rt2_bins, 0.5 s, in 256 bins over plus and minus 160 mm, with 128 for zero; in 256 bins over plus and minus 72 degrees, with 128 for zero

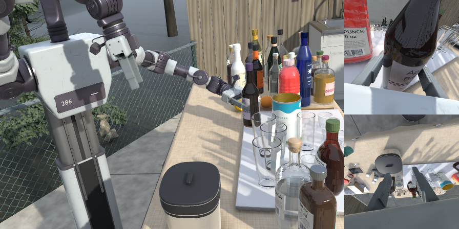R 444 70 418, 16 14 -98, -78 62 -3, 52. L 293 683 112, 96 10 -27, 10 -99 0, 74. Camera 1227 -317 678, -78 49 -39, 57 81 -13

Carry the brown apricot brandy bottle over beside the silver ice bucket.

0 128 128 128 128 128 128 128 128 127 128 129 128 128 97
